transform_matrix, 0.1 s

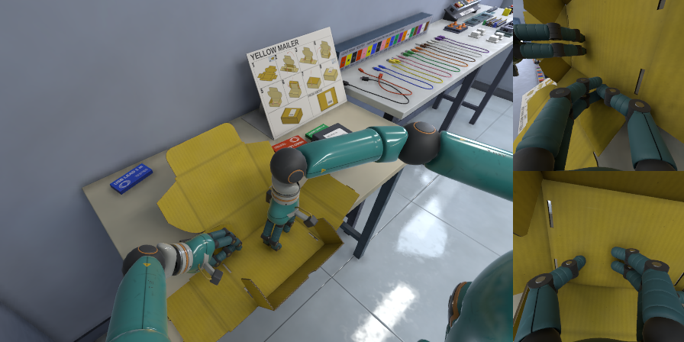R 511 146 819, 0 0 -100, -27 96 0, 36, tips 0 -27 145, 12 26 146, -12 26 146. L 550 262 829, 8 -82 -57, -5 57 -82, 0, tips 0 6 145, 12 -3 146, -12 -3 146. Base. Camera 201 453 1444, 59 -44 -68, -60 -80 0
right matrix: -0.962 -0.274 0.004 0.511 -0.274 0.962 0.001 0.146 -0.004 0.000 -1.000 0.819; gripper: 0.036; thumb: 0.000 -0.027 0.145; index: 0.012 0.026 0.146; middle: -0.012 0.026 0.146
left matrix: -0.996 -0.046 0.081 0.550 -0.093 0.570 -0.817 0.262 -0.009 -0.821 -0.572 0.829; gripper: 0.000; thumb: 0.000 0.006 0.145; index: 0.012 -0.003 0.146; middle: -0.012 -0.003 0.146
base: 0.000 0.000 0.000

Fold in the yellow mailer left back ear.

right matrix: -0.962 -0.272 0.003 0.511 -0.272 0.962 -0.013 0.145 0.000 -0.014 -1.000 0.812; gripper: 0.042; thumb: 0.000 -0.027 0.146; index: 0.012 0.032 0.148; middle: -0.012 0.031 0.148
left matrix: -0.995 -0.048 0.084 0.551 -0.096 0.569 -0.817 0.263 -0.009 -0.821 -0.571 0.829; thumb: 0.000 0.005 0.144; middle: -0.012 -0.002 0.145
